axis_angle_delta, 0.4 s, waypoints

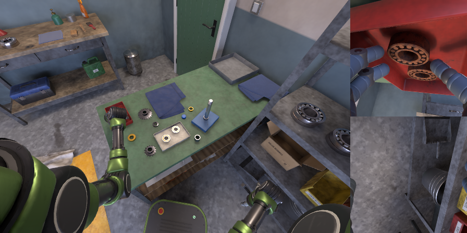R 288 -398 722, 32 -27 -91, 68 -60 42, 126, tips 0 -75 146, 12 74 147, -12 74 147. L 608 461 855, 56 10 -82, -31 94 -10, 52, tips 0 35 145, 12 -37 147, -12 -30 146. Base. Camera 105 12 1642, 58 9 -81, 15 -99 0

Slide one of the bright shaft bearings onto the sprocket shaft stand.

right position: 0.0 0.0 0.0; index: 0.0 0.0 0.0; middle: 0.0 0.0 0.0
left position: -0.3 -4.2 6.8; rotation: 0.08 -0.02 -1.00 1.0; gripper: 6.5; thumb: 0.0 0.6 0.1; index: 0.0 -0.5 0.0; middle: 0.0 -0.9 0.1
base: 0.0 0.0 0.0
